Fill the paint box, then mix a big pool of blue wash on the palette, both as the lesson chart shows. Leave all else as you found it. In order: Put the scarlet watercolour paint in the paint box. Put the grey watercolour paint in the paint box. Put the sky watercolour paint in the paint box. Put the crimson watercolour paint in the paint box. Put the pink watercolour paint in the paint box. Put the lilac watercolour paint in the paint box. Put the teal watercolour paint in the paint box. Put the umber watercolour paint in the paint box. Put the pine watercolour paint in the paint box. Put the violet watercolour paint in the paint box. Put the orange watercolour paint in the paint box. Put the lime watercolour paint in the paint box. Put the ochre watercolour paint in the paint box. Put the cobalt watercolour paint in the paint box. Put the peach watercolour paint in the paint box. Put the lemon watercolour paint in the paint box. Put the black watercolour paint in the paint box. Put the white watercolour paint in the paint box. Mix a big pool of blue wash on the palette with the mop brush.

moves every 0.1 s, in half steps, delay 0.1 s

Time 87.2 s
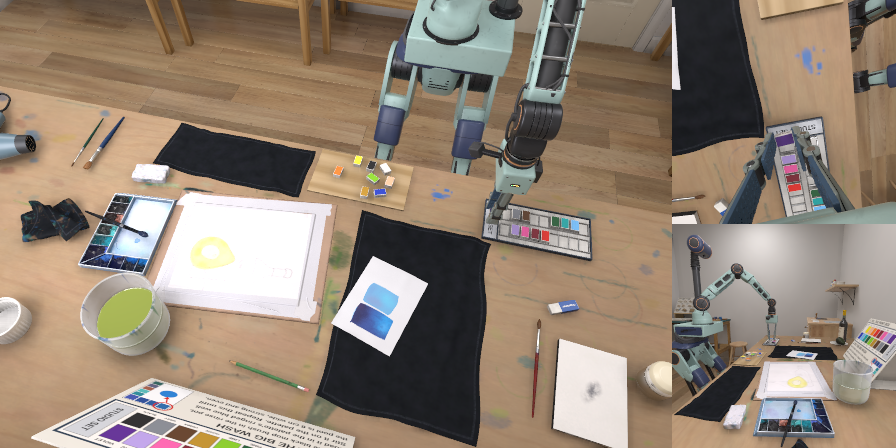C557 R589717399500600500520500598029e597589465

R537528488500508500500
R517528494
R505518497
hold
hold
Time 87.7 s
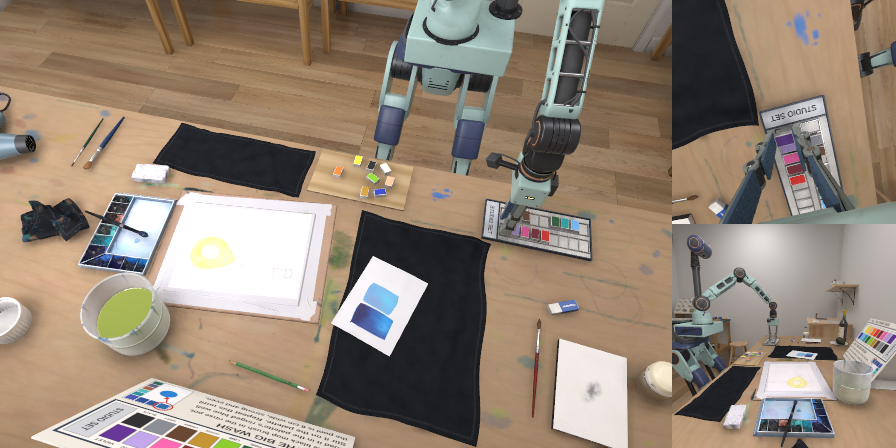C557 R596723397500600500526500597029e603595462

hold
R501504502
R501510502498500501500
R501514502
R501514502
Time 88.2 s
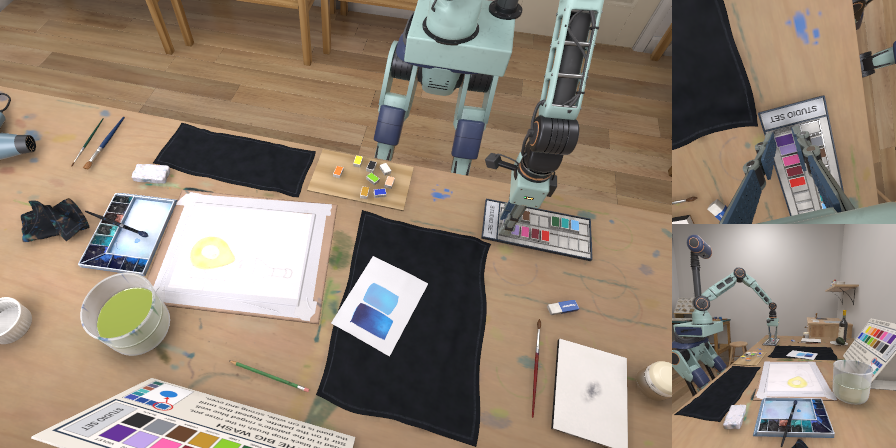C557 R596724397500600500525501597029e603595462

R500512500
R500510500
R500506500
R500504500
hold
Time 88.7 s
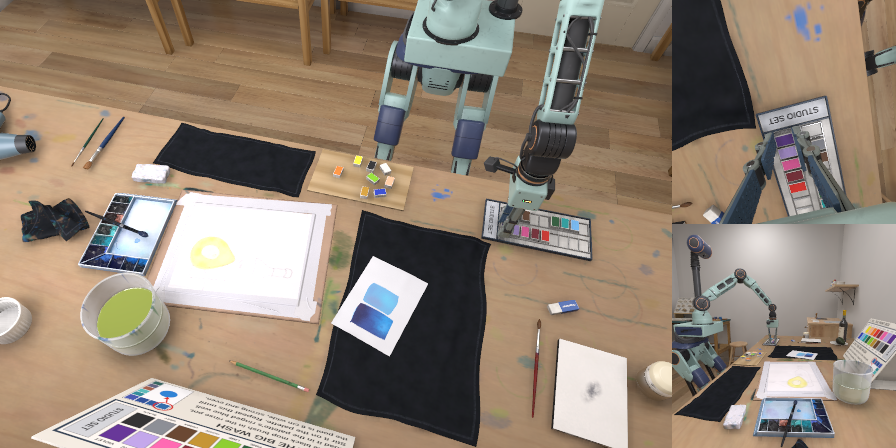C557 R596727397500600499525501597029e603596461

hold
R500502500500500500510
R500502500500500500506
hold
hold
R500490500
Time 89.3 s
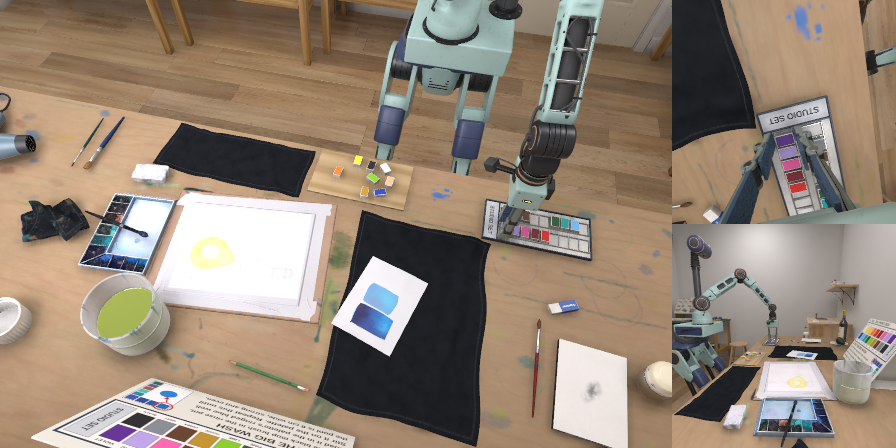C557 R596727397500600499525501597035e603596461

R498474501
R482458509
R454450521500502500500
R429460532
R411482541502502499500
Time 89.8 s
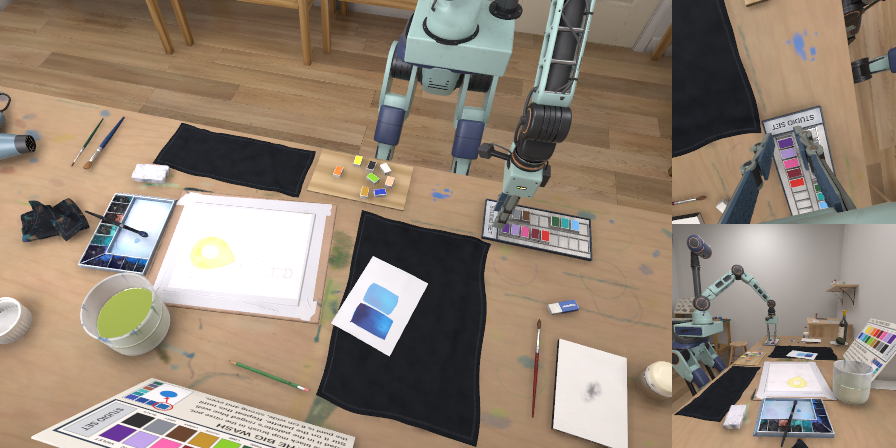C557 R589718400500600499526501596035e601590465

R402496545502504499503
R403500547
R403500547501502502500
R401500548501502502500
R400500546500504500500
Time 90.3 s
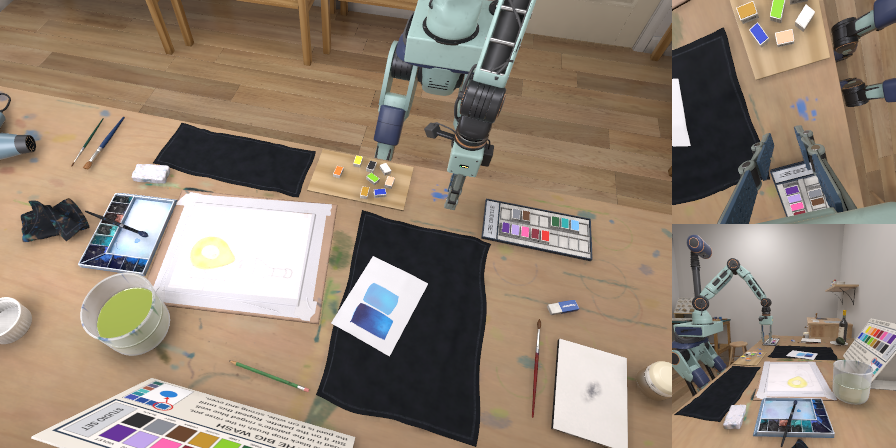C557 R562716413500600499529501596038e587583469

R400500546
R400500546501502502500
R403500547503502501500
R403500547
R400500546500504500500
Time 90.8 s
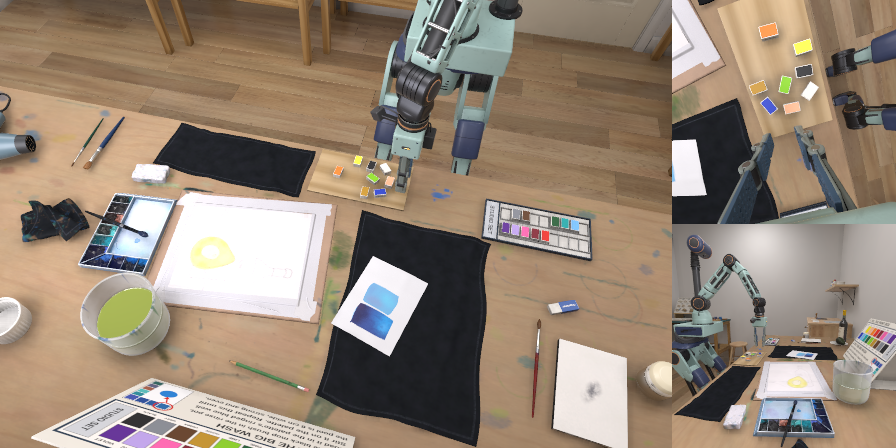C557 R535716426500600500531500595038e572580471

R400500546
R402500545501502502500
R404502544501504502500
R408506544
R427514537500502500500
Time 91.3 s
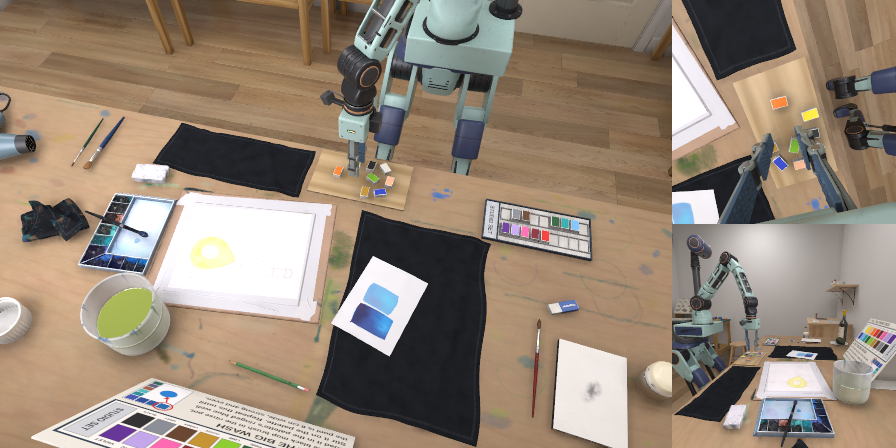C557 R507717438500600500534500594038e556581473

R456524520
R481524507
hold
hold
hold
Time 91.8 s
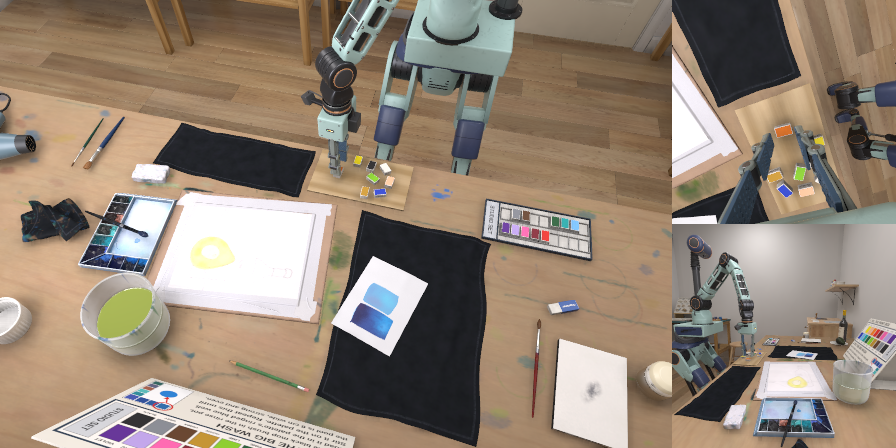C557 R499721442500600500534500594038e548584472

hold
R500510500
R498518501
R498522501
R499520498
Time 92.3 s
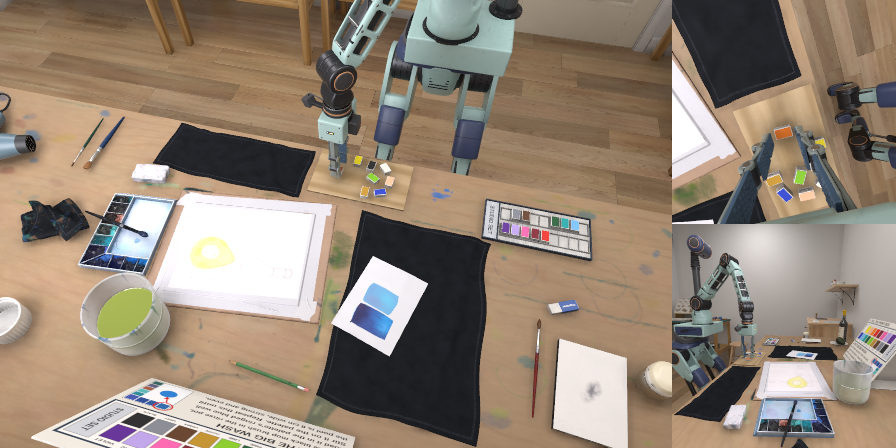C557 R499724443500600500534500594038e547585471

R501516497
R500510500
hold
R500502500
R500502500500500500481
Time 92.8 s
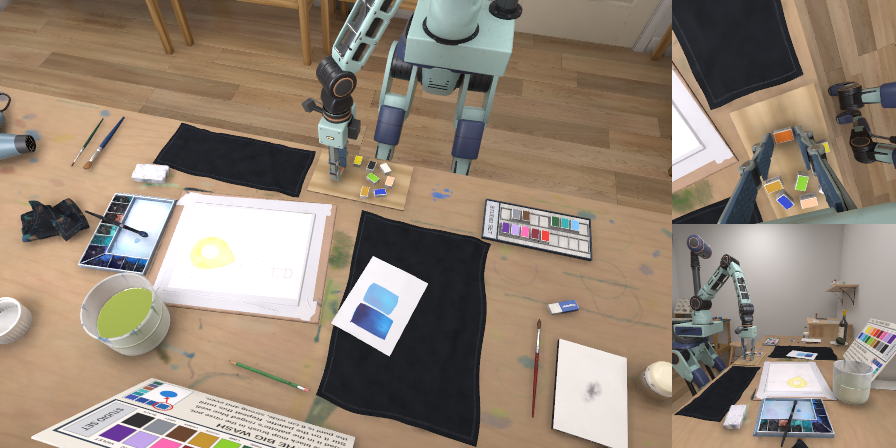C557 R499727442500600500534500594038e546587469

hold
hold
hold
R500496500
R500482500
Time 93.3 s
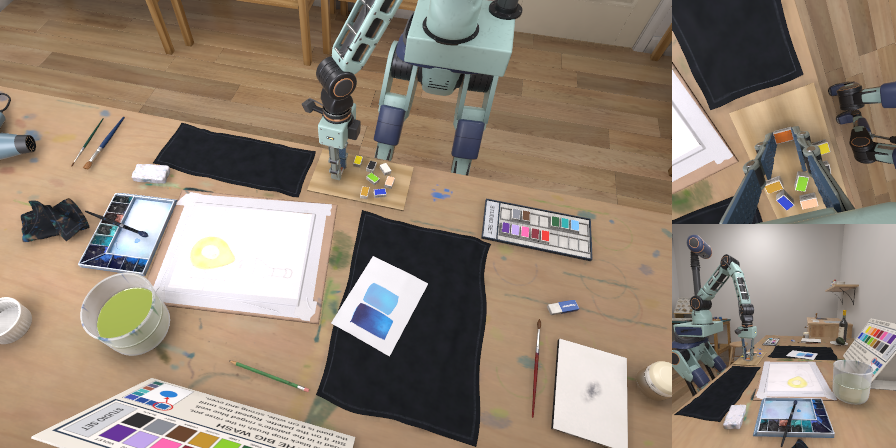C557 R499727442500600500534500594029e545588469

R505468497
R529456487
R557452476
R580466468501498502500
R591490463
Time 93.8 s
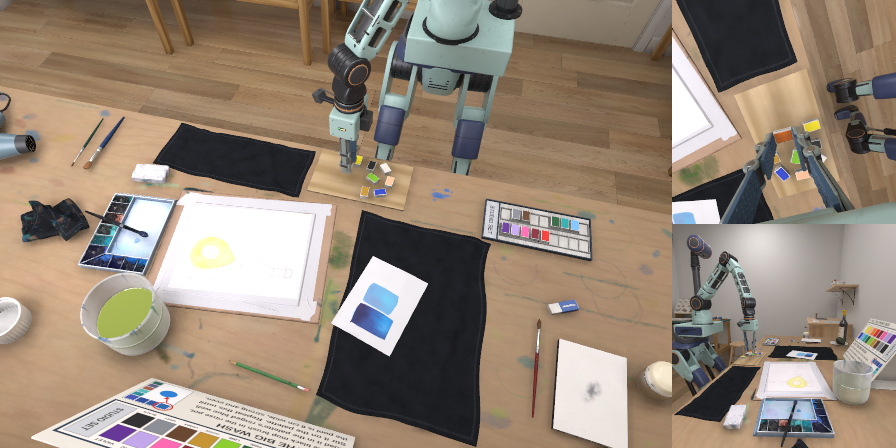C557 R507717439500600499534501594029e553582473

R596502458502498499500
R599500457
R600500458499498498500
R598500459499498498500
R596500458500498500500
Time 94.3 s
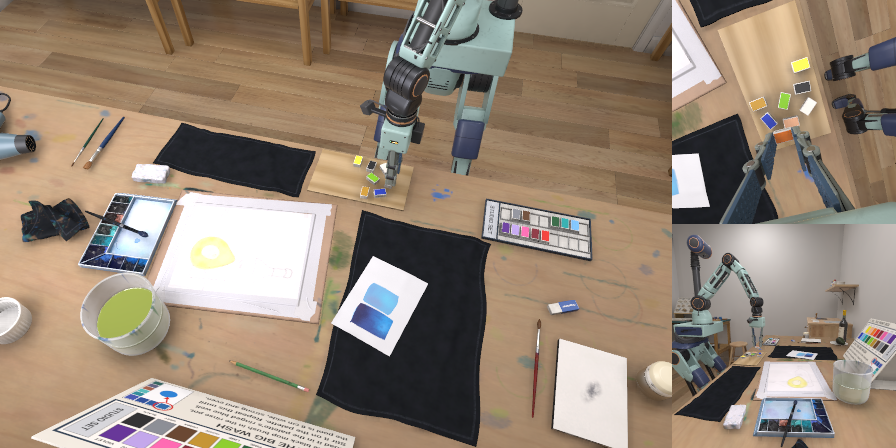C557 R534716428500600500532500595029e569579472

R596500458500498500500
R597500458499498498500
R599500457499498498500
R599500457
R596502460500496500500
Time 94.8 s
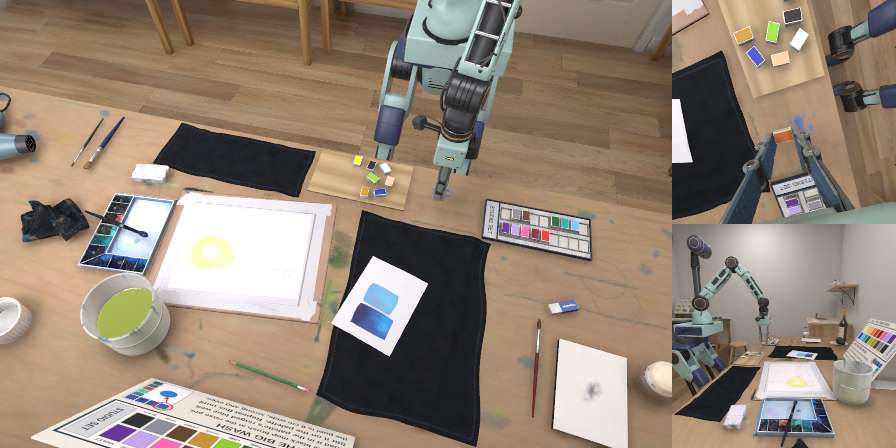C557 R561716416500600500531500595029e584581470

R596500460
R597500458499498498500
R597500458499498498500
R597500458
R598500459500498500500
